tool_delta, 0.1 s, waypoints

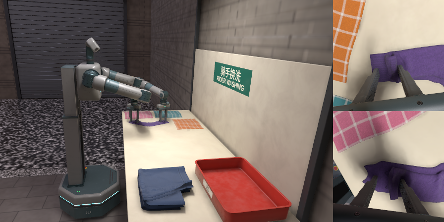R -284 757 2130, 0 100 0, 93 0 -36, 60. L -7 755 2176, 0 100 0, -80 0 -60, 50. Base. Camera 775, 1 29 96, 100 -4 0

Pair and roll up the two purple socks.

R500498496500499501499 L499496493500500500500 B500500500
